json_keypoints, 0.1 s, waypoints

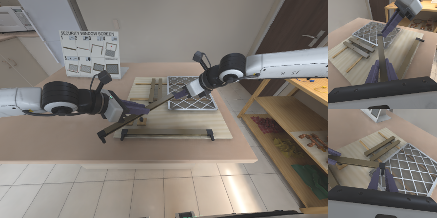R 565 -117 988, 54 38 -75, 58 -82 0, 20. L 484 48 988, 44 -63 -64, -82 -58 0, 23. Base. Head -5 45. Camera 153 -7 1315, 70 -6 -71, -9 -100 0
{"right": {"points": [499.8, -162.7, 1077.7, 553.3, -100.5, 987.9, 576.2, -132.9, 987.9]}, "left": {"points": [430.6, 123.8, 1064.6, 465.9, 35.9, 987.9, 501.2, 60.8, 987.7]}, "base": [0.0, 0.0, 0.000], "head": [-0.087, 0.786]}

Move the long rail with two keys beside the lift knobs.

{"right": {"points": [497.3, -162.2, 1078.1, 551.8, -100.0, 988.9, 574.5, -132.6, 988.9]}, "left": {"points": [428.5, 124.5, 1066.3, 473.4, 43.1, 989.7, 490.0, 54.8, 989.7]}, "base": [20.3, -0.1, 0.032], "head": [-0.084, 0.786]}
